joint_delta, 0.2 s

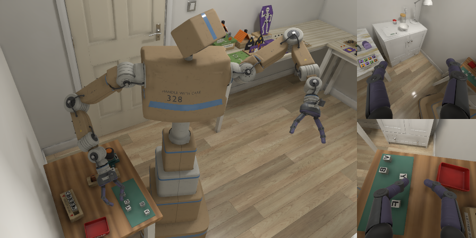R joints -10 59 -23 104 -21 -15 140, 374 -352 75, 61 32 -72, 47 -88 1, 32, tips 0 -25 146, 0 24 147. L joints 40 127 -55 124 -3 18 -155, 378 467 455, 81 -32 -50, -23 -95 23, 126, tips 0 75 146, 0 -74 147. Torso joints 626. Base. Camera 1097 -245 1229, -73 15 -66, 14 99 7

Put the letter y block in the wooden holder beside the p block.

R523437471497515458455500i500500500 L500499500500500500500500 B500500500
